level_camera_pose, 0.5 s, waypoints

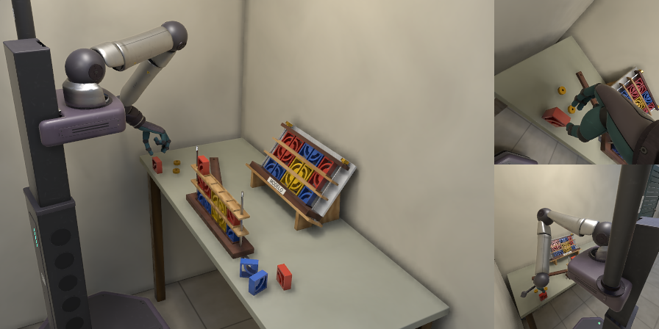R -326 868 1807, 15 97 -17, 86 -4 51, 34, tips 15 22 124, 24 71 125, 7 71 125, -10 40 66, -21 39 60. Base. Camera 960, 2 45 89, 100 -4 0
R419717702515597483586496551034t500500500i500500500m500500500r500500500l500500500 B500500500

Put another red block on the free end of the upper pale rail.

R418720702515597483586496551034
